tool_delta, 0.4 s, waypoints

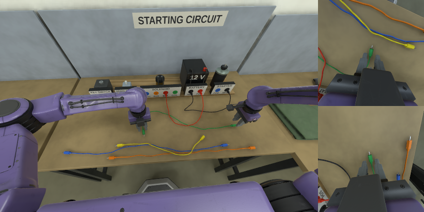R 420 549 313, 10 100 1, 14 0 -99, 24. L -85 549 278, 2 100 -10, -98 0 -21, 24. Base. Head -5 53. Camera 1487, 0 80 61, 100 0 0

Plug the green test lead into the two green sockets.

R496498539500500501500 L495500540 E500500
